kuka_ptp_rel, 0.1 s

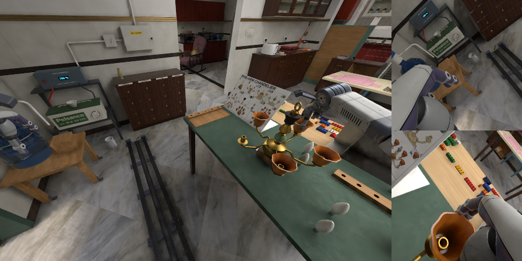R joints 87 57 -81 59 62 -66 42, 684 -558 970, -1 1 -100, 81 -59 -1, 75, tips 15 1 125, 24 92 125, 6 89 125, -10 42 56, -22 41 51. L joints 130 98 -106 112 65 -83 42, 449 551 1077, 8 4 -100, -86 -50 -9, 96, tips 15 10 124, 24 -101 126, 6 -104 125, -10 -40 66, -22 -39 59. Torso joints 652. Base. Head 0 40. Camera 135 0 1374, 77 0 -64, 0 -100 0

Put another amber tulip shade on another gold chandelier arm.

R: PTP_REL {A1 -0.38, A2 -0.05, A3 0.00, A4 -0.06, A5 -0.09, A6 0.36, A7 0.15}
R: GRIP(59.8)
